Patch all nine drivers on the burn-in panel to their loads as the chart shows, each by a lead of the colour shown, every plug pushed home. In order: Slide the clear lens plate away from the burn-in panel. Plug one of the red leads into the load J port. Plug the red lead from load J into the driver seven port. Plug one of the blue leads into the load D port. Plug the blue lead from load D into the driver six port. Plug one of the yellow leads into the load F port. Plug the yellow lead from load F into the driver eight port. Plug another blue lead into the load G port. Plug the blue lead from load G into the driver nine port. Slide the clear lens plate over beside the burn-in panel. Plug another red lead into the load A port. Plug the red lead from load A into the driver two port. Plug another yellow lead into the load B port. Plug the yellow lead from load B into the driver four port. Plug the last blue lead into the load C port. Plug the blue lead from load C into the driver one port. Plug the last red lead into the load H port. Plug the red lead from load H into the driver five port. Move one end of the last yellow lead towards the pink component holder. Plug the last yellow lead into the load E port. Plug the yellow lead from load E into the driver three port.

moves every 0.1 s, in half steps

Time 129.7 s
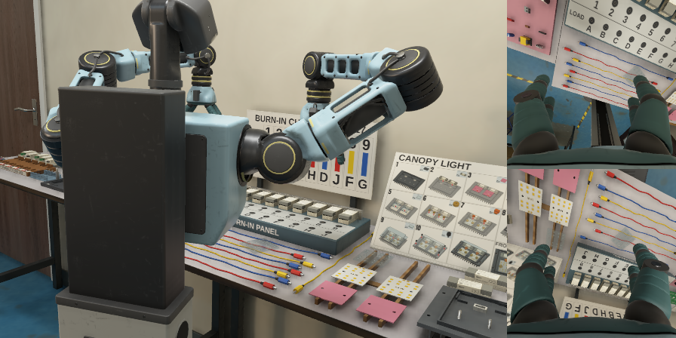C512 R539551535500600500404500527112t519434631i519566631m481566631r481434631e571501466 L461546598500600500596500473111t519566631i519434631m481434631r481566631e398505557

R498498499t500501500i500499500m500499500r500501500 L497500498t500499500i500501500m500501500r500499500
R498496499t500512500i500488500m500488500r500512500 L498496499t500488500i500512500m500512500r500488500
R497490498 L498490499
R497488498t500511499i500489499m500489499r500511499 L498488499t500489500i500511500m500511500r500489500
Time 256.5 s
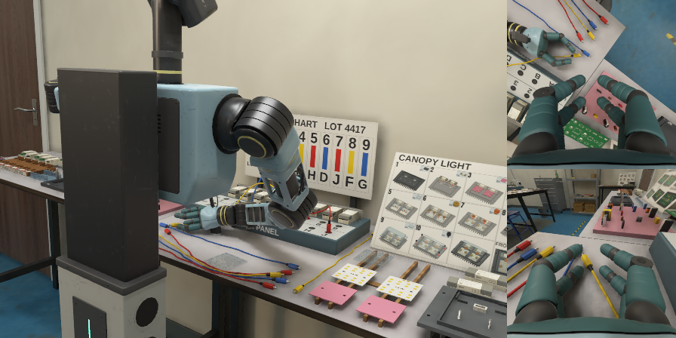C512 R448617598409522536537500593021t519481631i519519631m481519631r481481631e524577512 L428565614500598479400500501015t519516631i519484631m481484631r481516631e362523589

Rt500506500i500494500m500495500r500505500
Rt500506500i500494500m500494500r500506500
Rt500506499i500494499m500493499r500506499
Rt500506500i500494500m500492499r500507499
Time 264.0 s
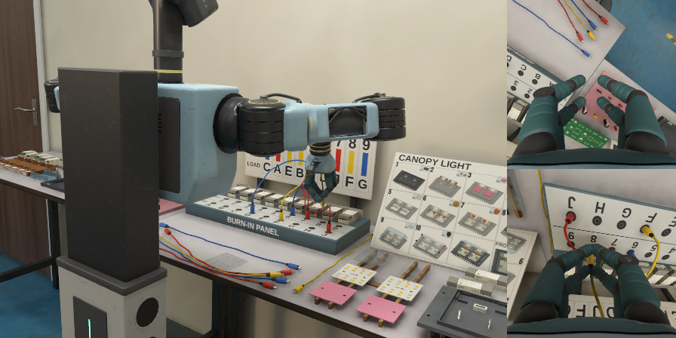C512 R551589577510598518410501544000t519497630i519506632m481507632r481491632e568522495 L429565614500598479400500501015t519516631i519484631m481484631r481516631e362523589

R498542496
R507552515
R512550524
R513540527e486514532
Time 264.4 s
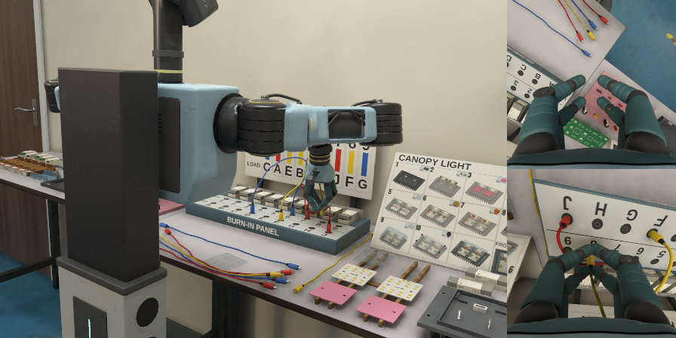C512 R552596580509598517410501544000t519497630i519506632m481507632r481491632e567526497 L429565614500598479400500501015t519516631i519484631m481484631r481516631e362523589

R512528524
R509520519
R508514513
R504510508
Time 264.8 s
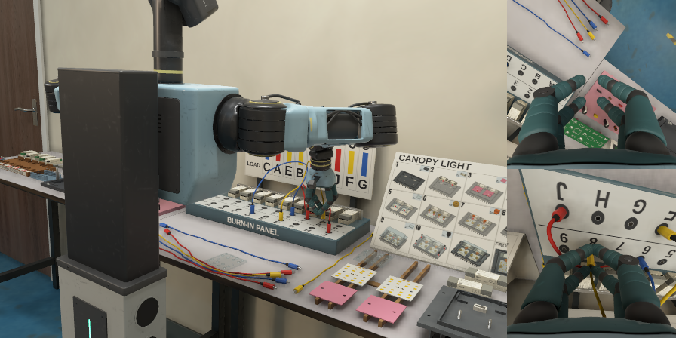C512 R554600583509598517410501544000t519497630i519506632m481507632r481491632e566527500 L429565614500598479400500501015t519516631i519484631m481484631r481516631e362523589

R503508502
R501508498
R501510498
R500510497
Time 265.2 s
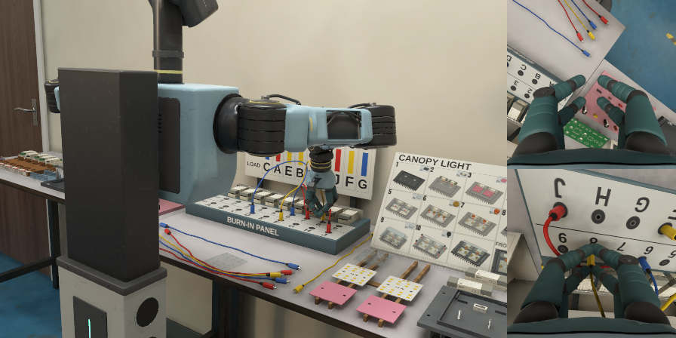C512 R554601583510598518410501544000t519497630i519506632m481507632r481491632e566528501 L429565614500598479400500501015t519516631i519484631m481484631r481516631e362523589

R500512497
R501512496
hold
R502510497
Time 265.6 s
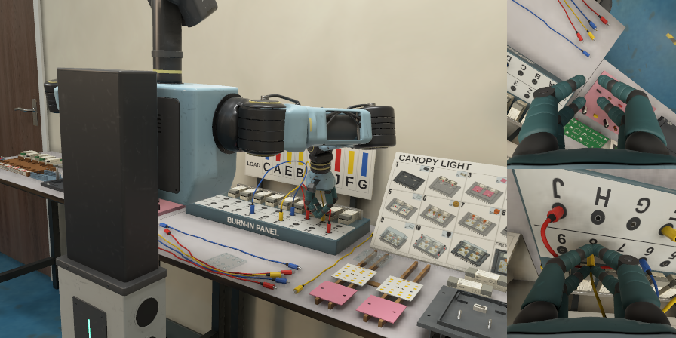C512 R554602583510598518410501544000t519497630i519506632m481507631r481491632e566528501 L428565614500598479400500501015t519516631i519484631m481484631r481516631e362523589

hold
hold
hold
R502510497
R501512496
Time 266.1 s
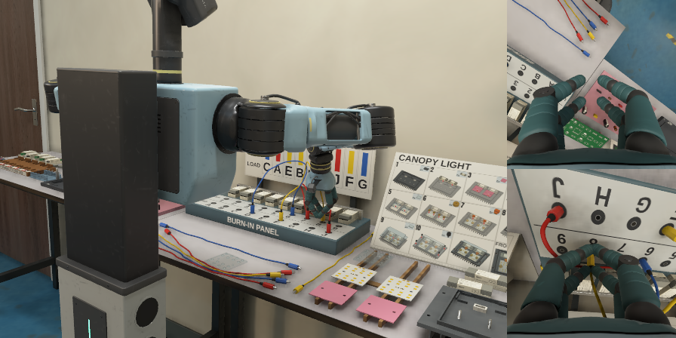C512 R554602583510598519410501544000t519497630i519506632m481507631r481491632e566528501 L428565614500598479400500501015t519516631i519484631m481484631r481516631e362523589

R501516496
R501520496
R502522497
R502524497
